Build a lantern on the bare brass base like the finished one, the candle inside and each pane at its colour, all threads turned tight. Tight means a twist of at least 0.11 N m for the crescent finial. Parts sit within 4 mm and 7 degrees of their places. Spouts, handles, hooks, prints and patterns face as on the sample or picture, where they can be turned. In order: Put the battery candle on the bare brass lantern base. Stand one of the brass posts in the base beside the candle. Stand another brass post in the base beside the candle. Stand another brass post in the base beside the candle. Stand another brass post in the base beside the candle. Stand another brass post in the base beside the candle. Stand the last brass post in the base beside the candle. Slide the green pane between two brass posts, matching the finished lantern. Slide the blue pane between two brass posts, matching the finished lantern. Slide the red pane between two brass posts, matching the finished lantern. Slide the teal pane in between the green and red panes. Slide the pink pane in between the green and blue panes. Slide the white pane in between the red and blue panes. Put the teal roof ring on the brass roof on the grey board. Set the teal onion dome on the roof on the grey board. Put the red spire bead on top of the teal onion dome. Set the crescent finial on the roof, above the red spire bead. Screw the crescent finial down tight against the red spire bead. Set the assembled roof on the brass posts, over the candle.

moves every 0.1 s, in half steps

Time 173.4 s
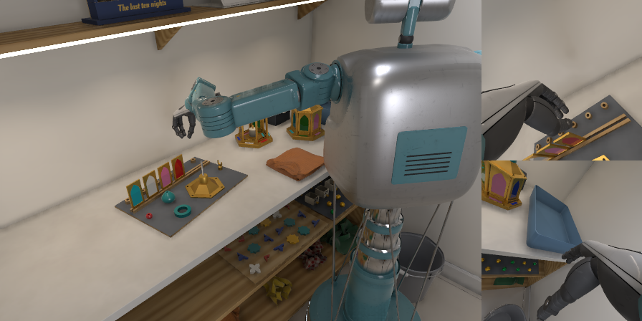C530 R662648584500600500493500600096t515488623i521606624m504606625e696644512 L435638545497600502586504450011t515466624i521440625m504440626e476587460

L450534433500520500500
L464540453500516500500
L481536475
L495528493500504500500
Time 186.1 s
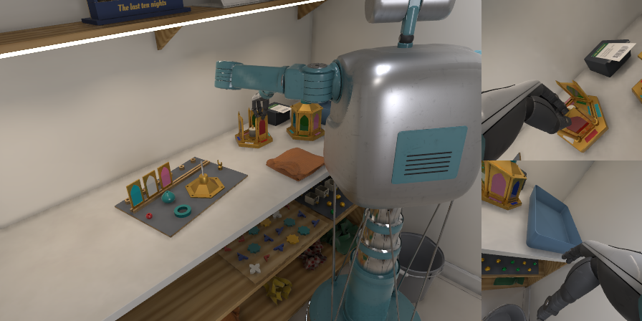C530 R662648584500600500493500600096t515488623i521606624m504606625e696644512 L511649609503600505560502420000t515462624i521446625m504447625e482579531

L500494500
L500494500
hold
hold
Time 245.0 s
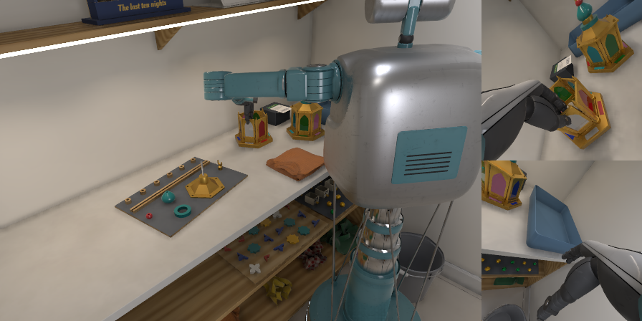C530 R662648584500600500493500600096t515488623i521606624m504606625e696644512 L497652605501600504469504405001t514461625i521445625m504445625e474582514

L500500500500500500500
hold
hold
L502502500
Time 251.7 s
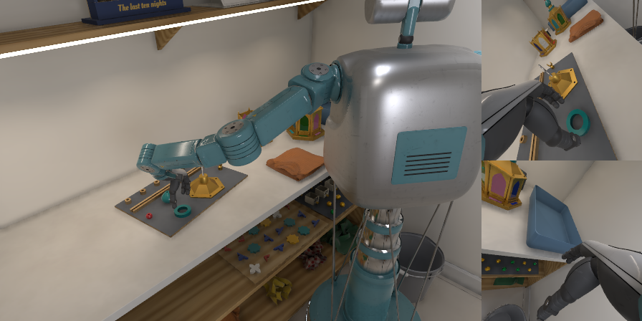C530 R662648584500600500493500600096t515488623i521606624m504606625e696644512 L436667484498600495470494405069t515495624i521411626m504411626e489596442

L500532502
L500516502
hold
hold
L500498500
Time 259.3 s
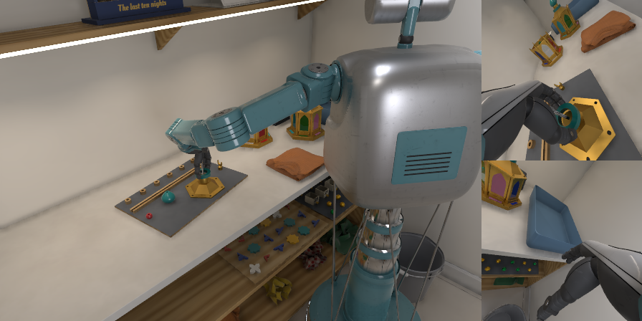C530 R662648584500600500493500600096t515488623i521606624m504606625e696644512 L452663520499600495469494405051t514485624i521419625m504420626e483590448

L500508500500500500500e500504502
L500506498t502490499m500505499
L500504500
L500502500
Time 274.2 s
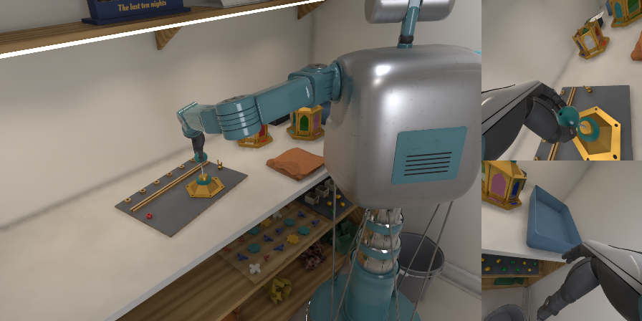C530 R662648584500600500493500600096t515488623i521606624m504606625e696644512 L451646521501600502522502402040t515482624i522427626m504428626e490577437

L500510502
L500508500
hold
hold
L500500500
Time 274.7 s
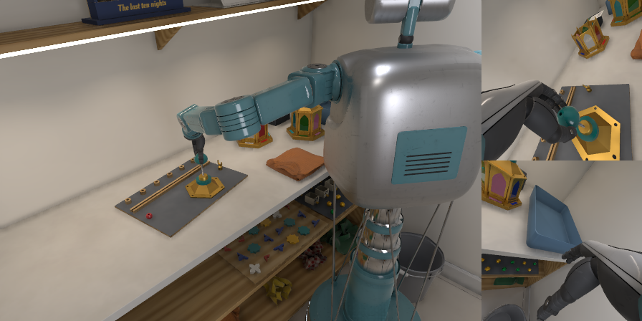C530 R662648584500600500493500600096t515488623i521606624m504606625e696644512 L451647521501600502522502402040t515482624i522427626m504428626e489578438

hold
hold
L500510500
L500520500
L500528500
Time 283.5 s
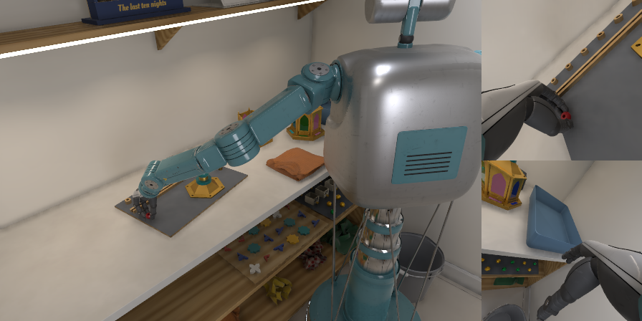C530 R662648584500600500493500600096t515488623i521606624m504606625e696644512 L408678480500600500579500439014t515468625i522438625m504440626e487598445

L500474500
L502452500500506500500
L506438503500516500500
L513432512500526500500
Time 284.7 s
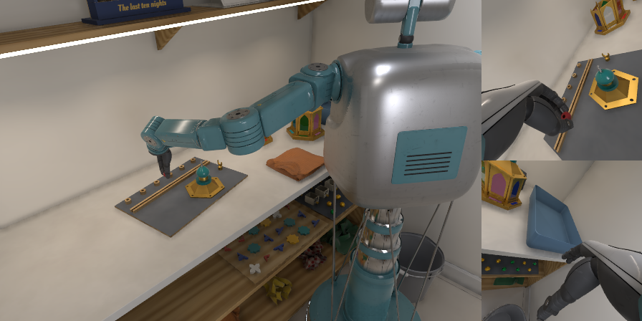C530 R662648584500600500493500600096t515488623i521606624m504606625e696644512 L427646497499600500530500405014t515468625i522438625m504440626e492586436

L550472547500536500500
L552474547500534500500
L552478547500534500500
L554482547500536498500
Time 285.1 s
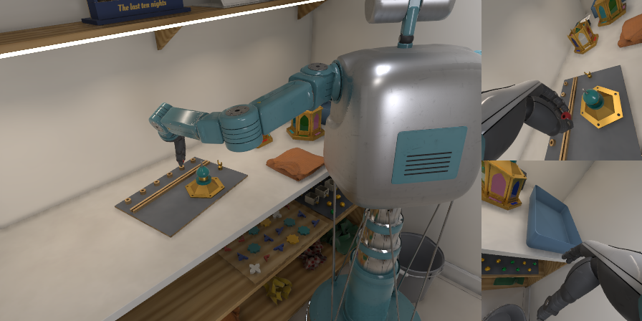C530 R662648584500600500493500600096t515488623i521606624m504606625e696644512 L439641507498600500504500400014t515468625i522438625m504440626e491584437

L554486549500536498500
L554494549500536500500
L552502547500534500500
L542516536500530498500
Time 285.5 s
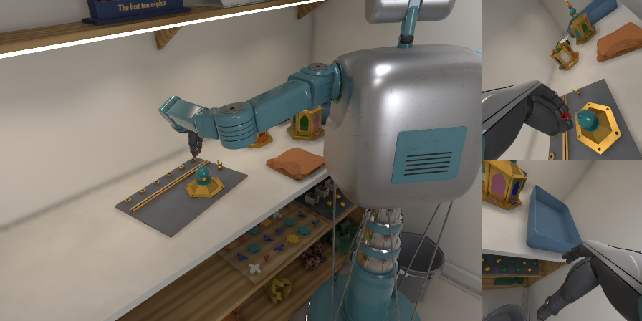C530 R662648584500600500493500600096t515488623i521606624m504606625e696644512 L450640517498600500478500402014t515468625i522438625m504440626e488584440

L525530523500522500500
L511532511500512500500
L503524504
L500512500
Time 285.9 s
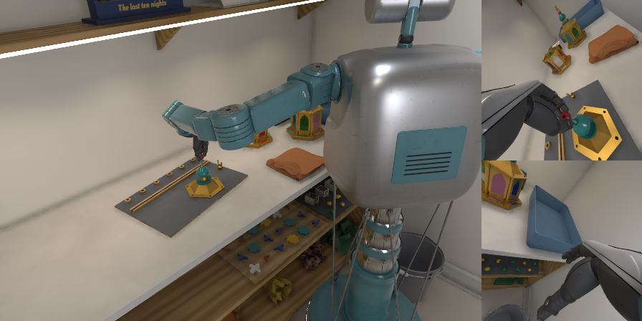C530 R662648584500600500493500600096t515488623i521606624m504606625e696644512 L452646519499600500470500405014t515468625i522438625m504440626e486586442

hold
hold
L500500500
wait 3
L499506504
L499512508500500502500
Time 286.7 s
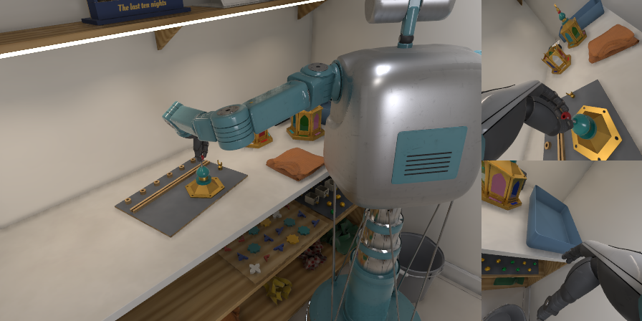C530 R662648584500600500493500600096t515488623i521606624m504606625e696644512 L452647520499600500470500404014t515468625i522438625m504440626e486586443

L497512506
L500512502
L500510500
L500508500
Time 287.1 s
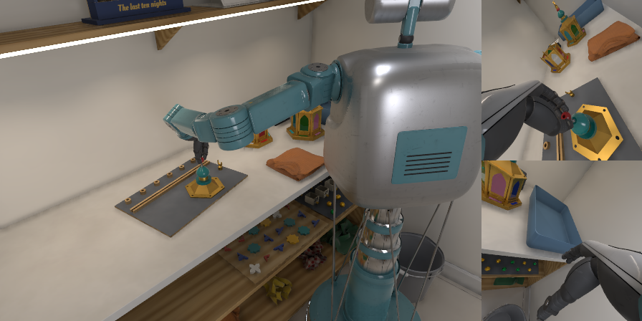C530 R662648584500600500493500600096t515488623i521606624m504606625e696644512 L452649520498600500470499404014t515468625i522438625m504440626e485586443

hold
hold
hold
L500508500
L500516500
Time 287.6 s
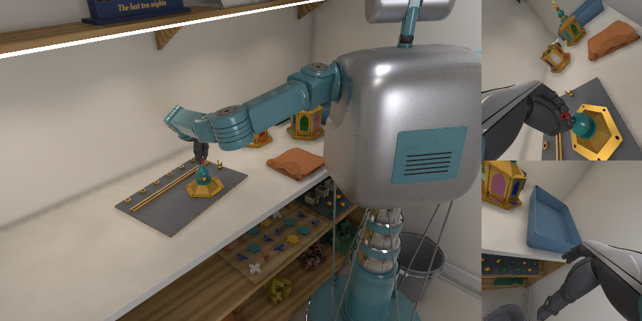C530 R662648584500600500493500600096t515488623i521606624m504606625e696644512 L452650520498600500470499404014t515468625i522438625m504440626e485587444

L500518500
L500516500
L500514500
L500510500
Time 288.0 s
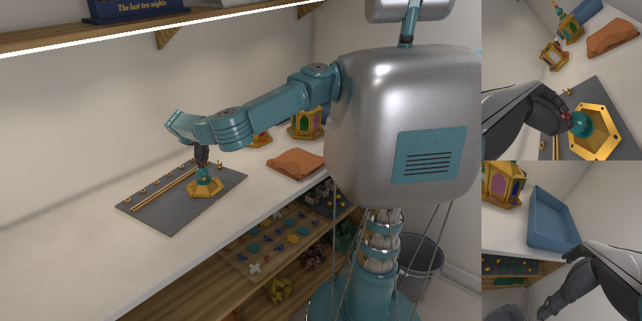C530 R662648584500600500493500600096t515488623i521606624m504606625e696644512 L452654520498600500470499405014t515468625i522438625m504440626e485588444

hold
hold
hold
Lt500497499i499502499m500502499
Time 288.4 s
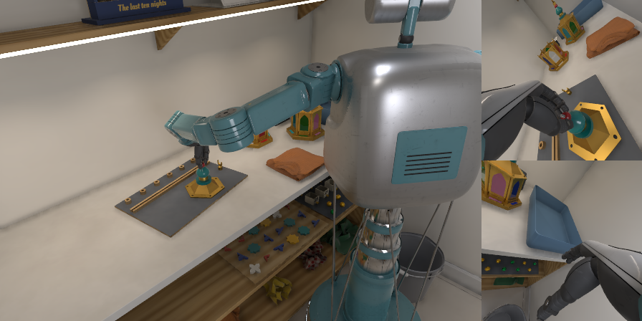C530 R662648584500600500493500600096t515488623i521606624m504606625e696644512 L452654520498600500470499404014t515468625i522438625m504440626e485588444

Lt500499500i500501500m500501500
Lt500501500i500499500m500499500
Lt500501500i500498500m500498500
Lt500502500i500497500m500497500
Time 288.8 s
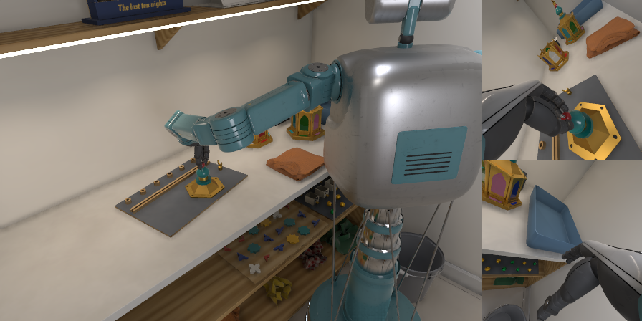C530 R662648584500600500493500600096t515488623i521606624m504606625e696644512 L452654520498600500470499404017t515470625i521437625m504439626e485588444

Lt500503500i500497500m500497500
Lt500506499i500494500m500493499
Lt500504499i500496500
Li500498500
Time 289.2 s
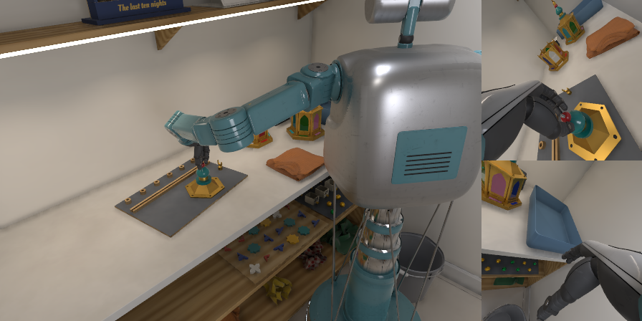C530 R662648584500600500493500600096t515488623i521606624m504606625e696644512 L452654520498600500470499404027t515474624i521432625m504433625e485588444

hold
hold
hold
L500486500t500503500i500497500m500497500
L500470500
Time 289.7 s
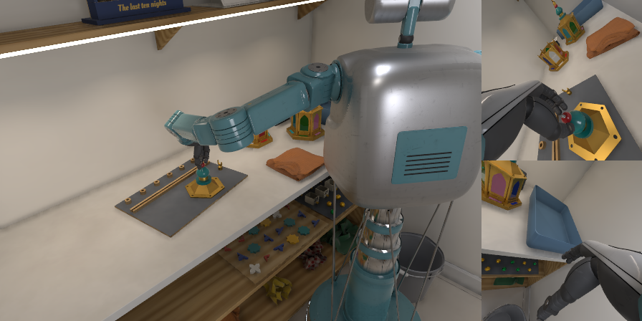C530 R662648584500600500493500600096t515488623i521606624m504606625e696644512 L452654520498600500470499404029t515475624i521432625m504431625e485588444

L500456500500494500500
L500448502500486500500
L503456506500476500500
L505472511502466500500
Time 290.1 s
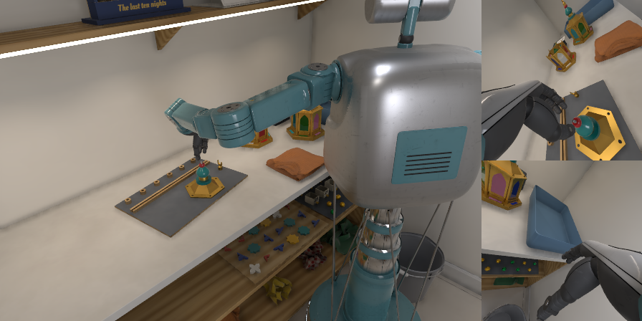C530 R662648584500600500493500600096t515488623i521606624m504606625e696644512 L452644521498600500480499402034t515478624i521429625m504428625e486583441

L506484517502462500500
L507488521500462500500
L509492523500462500500e500474498
L511496524502462500500e500478500
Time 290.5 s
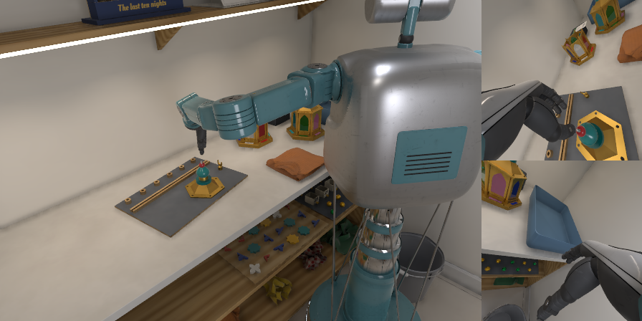C530 R662648584500600500493500600096t515488623i521606624m504606625e696644512 L454641525497600499509499400034t515478624i521429625m504428625e488578440

L509498523502462498500
L509500523500462498500
L511504524500462500500
L511506524500462500500e491508511
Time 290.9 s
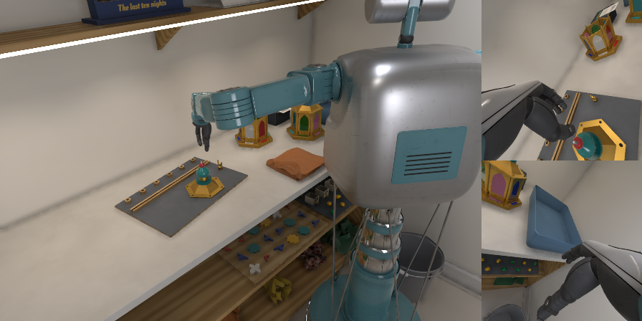C530 R662648584500600500493500600096t515488623i521606624m504606625e696644512 L456641529498600499533500406034t515478624i521429625m504428625e486573442

L509506523500462500500
L507506523502462500500
L507506523502462500500
L509508523500460500500
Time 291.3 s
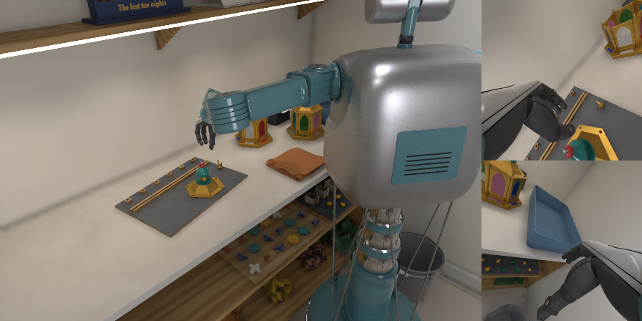C530 R662648584500600500493500600096t515488623i521606624m504606625e696644512 L458642535498600499561500420034t515478624i521429625m504428625e483577445

L509508523500460500500
L509508521502462500500
L507510521502462500500e478520542
L507512521500462500500
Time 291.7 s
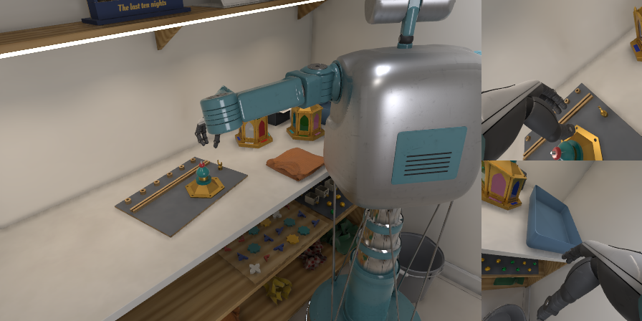C530 R662648584500600500493500600096t515488623i521606624m504606625e696645513 L460644540498600499581501441034t515478624i521429625m504428625e478581453

L507512521500462500500
L508514519500462500500
L508514519500462498500
L508514519500462498500
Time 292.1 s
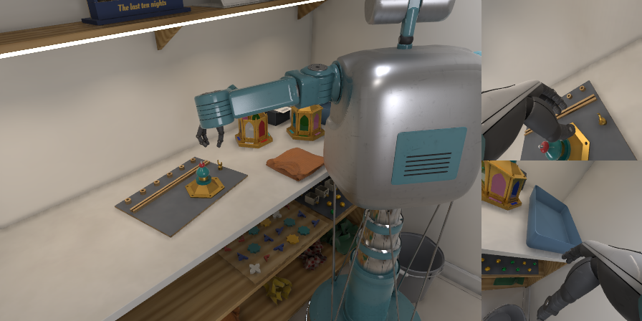C530 R662648584500600500493500600096t515488623i521606624m504606625e696645513 L461647544499600499594501467034t515478624i521429625m504428625e473582465

L508516519500462500500
L508518517500462500500
L508518517500462500500
L506520515500462500500
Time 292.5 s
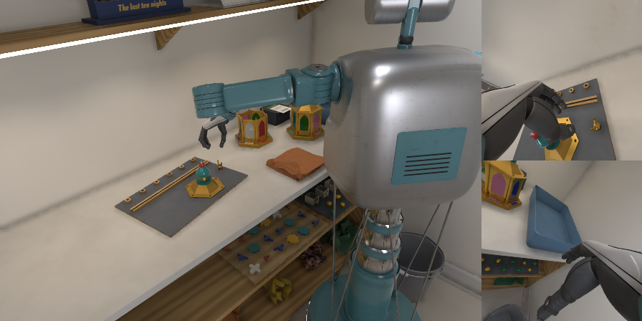C530 R662648584500600500493500600096t515488623i521606624m504606625e696645513 L463651548500600499600500495034t515478624i521429625m504428625e470581479

L506520515500462500500
L506520515500462500500
L504522513500462500500
L503524508500462500500e503494555
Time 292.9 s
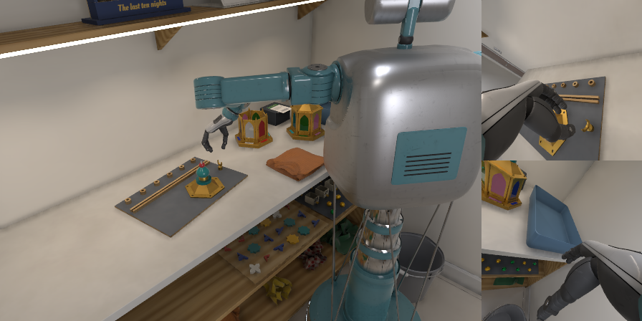C530 R662648584500600500493500600096t515488623i521606624m504606625e696645513 L464655551500600499597500523034t515478624i521429625m504428625e469580493

L503524506500464500500e505492555
L503522506500464500500
L501522506502468500500
L500520502502474500500
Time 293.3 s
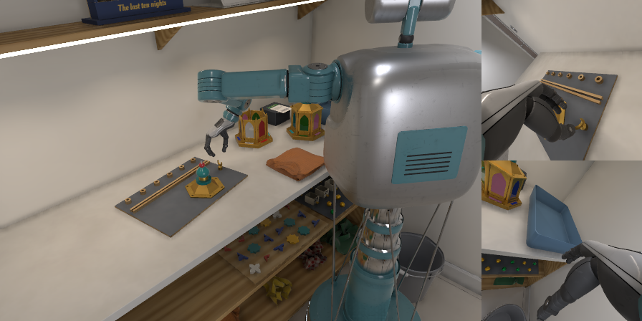C530 R662648584500600500493500600096t515488623i521606624m504606625e696644512 L465660553500600500588500548034t515478624i521429625m504428625e471579503

L500522500500484500500
L500522500
L500516500
hold
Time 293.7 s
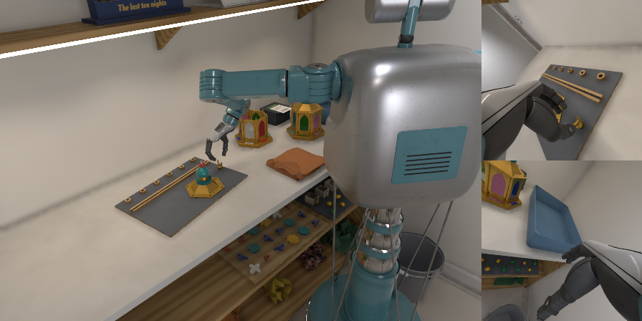C530 R662648584500600500493500600096t515488623i521606624m504606625e696644512 L464665553500600500584500554034t515478624i521429625m504428625e471580506

hold
hold
hold
L502512502
L502528502
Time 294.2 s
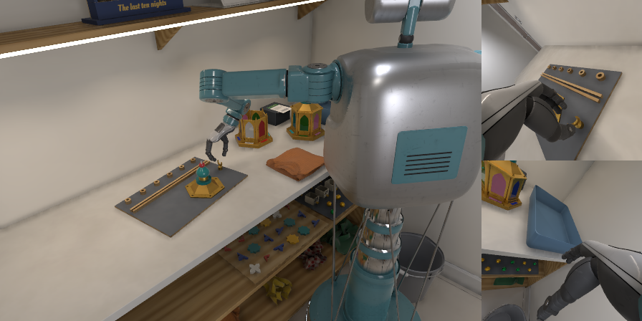C530 R662648584500600500493500600096t515488623i521606624m504606625e696644512 L465666553500600500584500554034t515478624i521429625m504428625e471580507

L502544502
L500552502
L500546500
L500532500
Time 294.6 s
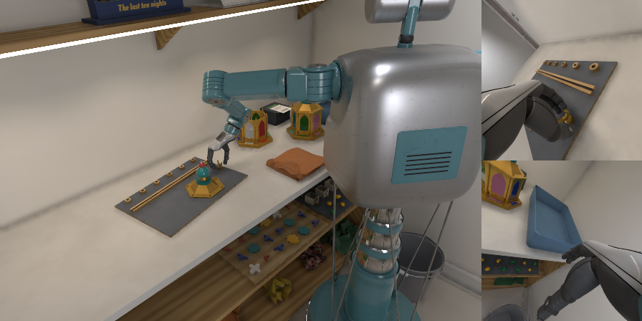C530 R662648584500600500493500600096t515488623i521606624m504606625e696644512 L465676553500600499584500554034t515478624i521429625m504428625e473583512

L500514500
L500504500
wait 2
Lt500497500i500502500m500502500
Lt500495500i500504500m500504500
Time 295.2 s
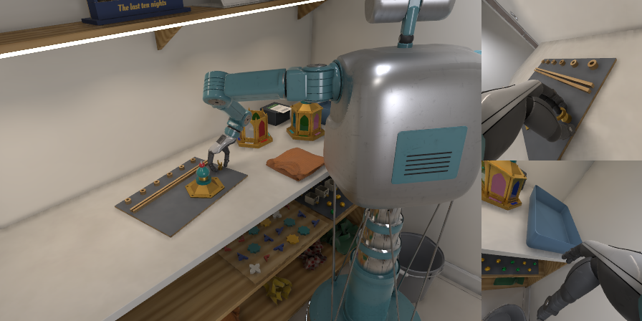C530 R662648584500600500493500600096t515488623i521606624m504606625e696644512 L465678553500600500584500554032t515477624i521429625m504429625e473584513

hold
Lt500496500i500504500m500504500
Lt500497500i500504500m500504500
Lt500497500i500504500m500504500
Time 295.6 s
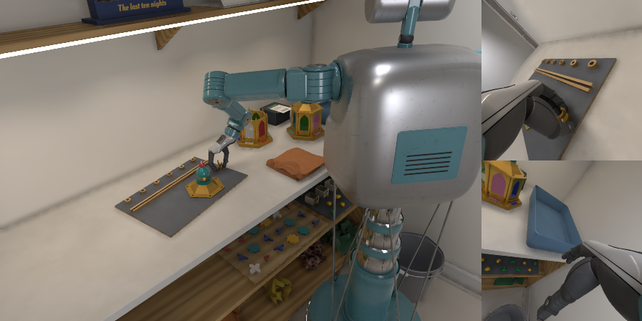C530 R662648584500600500493500600096t515488623i521606624m504606625e696644512 L465678553500600500584500554024t515472624i521434625m504433625e473584513

Lt500497500i500504500m500504500
Lt500497500i500504500m500504500
Lt500497500i500504500m500504500
Lt500497500i500504500m500504500
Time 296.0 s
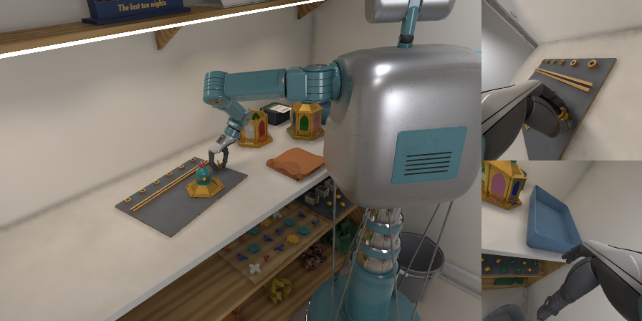C530 R662648584500600500493500600096t515488623i521606624m504606625e696644512 L465678553500600500584500554015t515469624i521439625m504439625e473584513

Lt500497500i500504500m500504500
Lt500501500i500501500m500504500
Li500499500m500505500
Lt500498500i500502500m501500500
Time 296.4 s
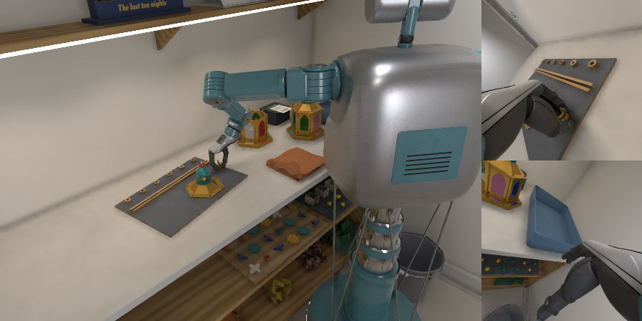C530 R662648584500600500493500600096t515488623i521606624m504606625e696644512 L465677553500600500584500554013t515469624i521440625m504442625e473584513

Lt500492499i499505499
Lt500493499i500504499
Lm500501500
Li500503499m500503499
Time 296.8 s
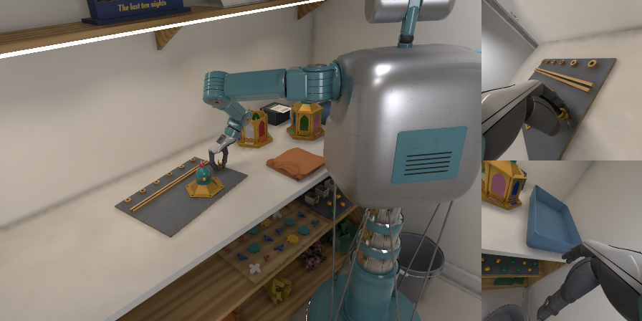C530 R662648584500600500493500600096t515488623i521606624m504606625e696644512 L465677553500600500584500554011t515467625i522441625m504441626e473584513

Lt501494499i499504499
hold
Lt501494498
L500498500
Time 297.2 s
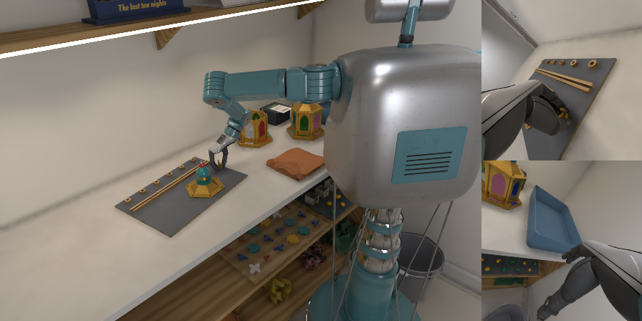C530 R662648584500600500493500600096t515488623i521606624m504606625e696644512 L465677553500600500584500554011t515467625i521441626m504441625e473584513

L500488500
L500474500
L500450498502508498500
L497426494500516498500t501493499
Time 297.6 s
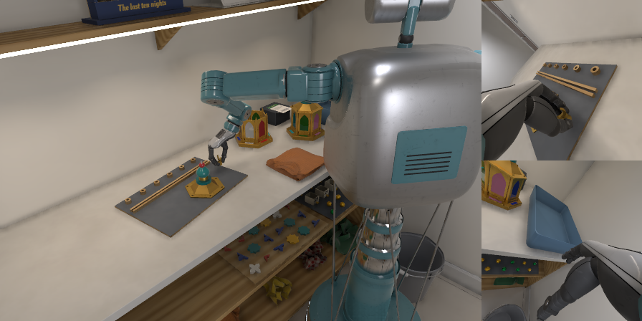C530 R662648584500600500493500600096t515488623i521606624m504606625e696644512 L465672553500600500585500552011t515467624i521441626m504441625e472582509

L492414481500524500500t501493498i500505498
L486412466500530500500t501492498m500503498
L480416451500534500500
L476422440500536500500
